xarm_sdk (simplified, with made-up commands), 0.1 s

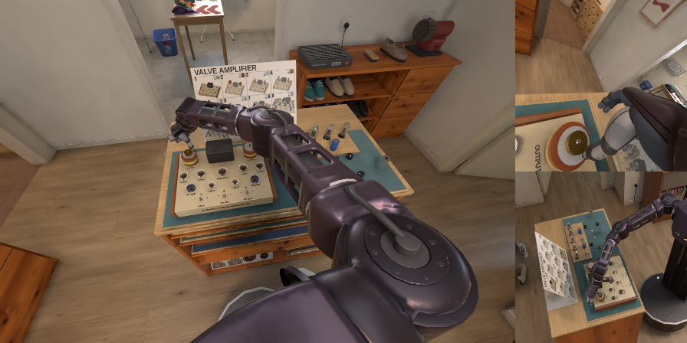R 688 -113 108, 0 0 -100, 96 26 0, 65, tips 10 -1 104, 20 77 105, 6 77 106, -8 33 56, -18 33 50. Base. Head -35 53. Camera 114 -44 614, 50 -34 -80, -57 -82 0
arm.set_servo_cartesian([687.5, -113.2, 108.4, -179.9, 0.1, 105.3])
arm.set_gripper_position(691)
arm.move_thumb(10.0, -1.3, 103.7)
arm.move_index(20.0, 76.7, 105.1)
arm.move_middle(5.7, 76.9, 105.6)
arm.move_ring(-8.5, 33.5, 55.7)
arm.move_little(-18.1, 32.6, 50.1)
base.move(0.0, 0.0, 0.0)
head.move(-34.5, 52.6)

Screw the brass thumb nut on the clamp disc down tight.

arm.set_servo_cartesian([687.2, -112.8, 108.8, -180.0, 0.1, 105.3])
arm.set_gripper_position(649)
arm.move_thumb(13.0, 3.0, 104.7)
arm.move_index(20.0, 77.4, 105.8)
arm.move_middle(5.6, 77.1, 105.6)
arm.move_little(-17.9, 32.5, 50.2)
base.move(0.1, -0.1, 0.0)
